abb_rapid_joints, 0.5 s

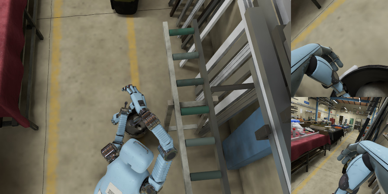R joints 170 27 -30 49 -86 89 -135, 443 213 1223, -30 45 -84, 63 76 18, 108, tips 16 23 126, 25 155 127, 7 155 127, -11 156 122, -28 156 103. L joints 43 11 40 95 -18 -110 99, 502 423 323, 34 -36 -87, 59 -64 49, 79, tips 16 -41 127, 25 -137 127, 6 -137 127, -11 -138 122, -28 -141 106. Torso joints 19. Camera 86 -255 2686, 28 25 -93, 64 -77 -2
T_ROB_R: MoveAbsJ [169.7,27.5,-30.0,48.5,-86.2,88.7,-135.0], vmax, fine, tool0;
T_ROB_R: g_MoveTo 108.0;
T_ROB_R: Set_thumb [16.1,22.8,126.3];
T_ROB_R: Set_index [24.9,155.2,127.3];
T_ROB_R: Set_middle [6.5,155.1,127.3];
T_ROB_R: Set_ring [-11.4,155.8,122.5];
T_ROB_R: Set_little [-28.0,155.9,103.0];
T_ROB_L: MoveAbsJ [42.7,10.8,39.8,94.5,-18.4,-109.6,98.6], vmax, fine, tool0;
T_ROB_L: g_MoveTo 79.3;
T_ROB_L: Set_thumb [15.9,-41.4,127.4];
T_ROB_L: Set_index [24.9,-137.0,127.2];
T_ROB_L: Set_middle [6.1,-137.3,127.3];
T_ROB_L: Set_ring [-11.3,-138.0,122.5];
T_ROB_L: Set_little [-27.7,-141.0,105.8];
Set_torso [18.6];

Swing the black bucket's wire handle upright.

T_ROB_L: MoveAbsJ [42.8,9.8,41.4,82.5,-18.3,-97.6,102.6], vmax, fine, tool0;
T_ROB_L: g_MoveTo 79.6;
T_ROB_L: Set_thumb [16.0,-40.8,127.1];
T_ROB_L: Set_index [24.5,-136.9,127.9];
T_ROB_L: Set_middle [6.1,-137.5,127.3];
T_ROB_L: Set_ring [-11.5,-137.8,122.6];
T_ROB_L: Set_little [-27.7,-141.2,105.7];
